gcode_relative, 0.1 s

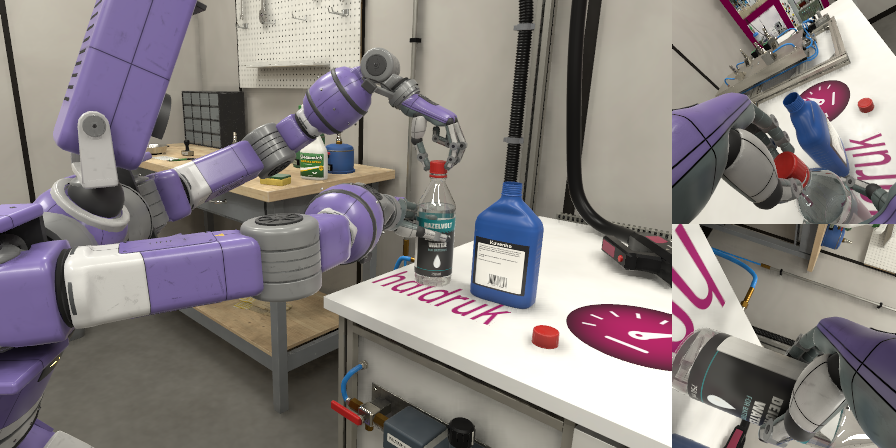R 641 329 106, 92 20 -34, -21 98 -1, 64, tips 15 7 125, 21 86 125, 4 86 125, -13 86 122. L 640 329 245, 12 -5 -99, -91 39 -13, 26, tips 16 -26 124, 24 -67 125, 5 -67 124, -10 -43 56. Camera 465 -666 393, -2 96 -26, 100 2 0

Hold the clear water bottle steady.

T1 G91 G1 X0.0 Y0.0 Z0.0 A0.0 B0.0 C0.0 S48.9
T2 G91 G1 X0.3 Y-0.6 Z-0.2 A0.0 B-0.1 C-4.1 S10.8
T2 M100 (thumb) -1.5 7.3 3.9
T2 M100 (index) 0.4 -2.2 1.0
T2 M100 (middle) 0.7 -3.8 2.5
